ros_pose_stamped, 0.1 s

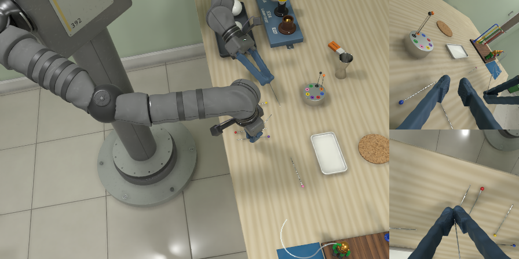R 641 86 55, 1 18 -98, -97 26 3, 0. L 559 259 91, 91 -20 -36, 5 -83 56, 16. Camera 1006 -392 1129, -41 31 -86, 74 66 -12
right_pose: {position: {x: 0.6408, y: 0.0865, z: 0.0548}, orientation: {x: -0.606, y: 0.790, z: 0.067, w: 0.061}}
right_gripper: {position: 0.0000}
left_pose: {position: {x: 0.5590, y: 0.2589, z: 0.0908}, orientation: {x: 0.807, y: 0.178, z: 0.512, w: 0.236}}
left_gripper: {position: 0.0161}

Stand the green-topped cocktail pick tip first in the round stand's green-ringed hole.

right_pose: {position: {x: 0.6439, y: 0.1073, z: 0.0762}, orientation: {x: -0.770, y: 0.613, z: 0.100, w: 0.146}}
right_gripper: {position: 0.0005}
left_pose: {position: {x: 0.5615, y: 0.2430, z: 0.1016}, orientation: {x: 0.798, y: 0.192, z: 0.478, w: 0.313}}
